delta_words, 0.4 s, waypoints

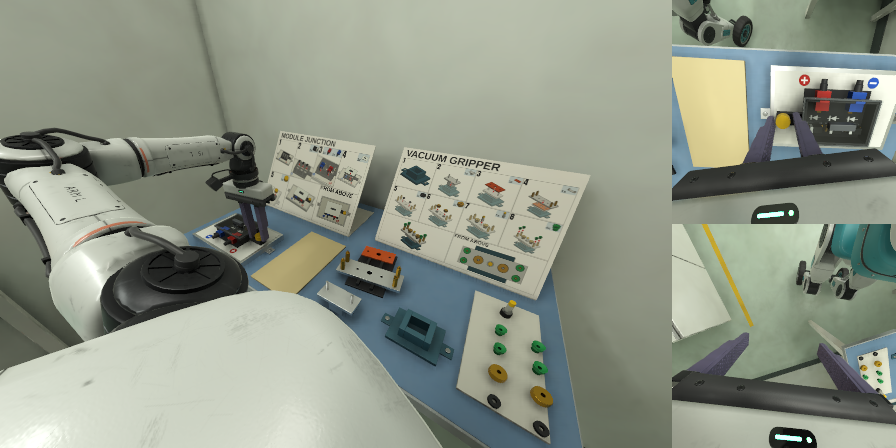R 365 186 -251, 0 100 0, -46 0 89, 128. L -232 395 547, 0 100 0, -92 0 40, 34. Base. Head 63 33. Camera 443, 0 55 84, 100 0 0

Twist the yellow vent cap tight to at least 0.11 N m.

R right 0 L right 2 tipaway 0 close 1 B500500500
